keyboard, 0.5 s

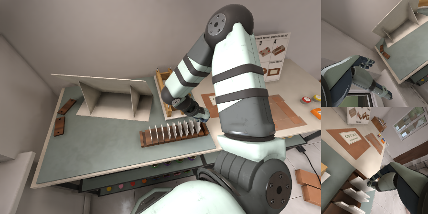R 183 559 338, 6 100 0, 100 -6 6, 0, tips 12 33 105, 14 44 106, 5 37 55, -8 34 50. L -467 322 38, 0 100 -1, 29 -1 -96, 81, tips 13 10 103, 18 -89 104, 3 -89 105, -11 -90 102. Base. Head -31 53. Camera 673, 0 80 60, 100 0 0

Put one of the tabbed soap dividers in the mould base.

R> d9 r42 w43 k1 q17 middle 0 1 -1 ring 0 1 -2
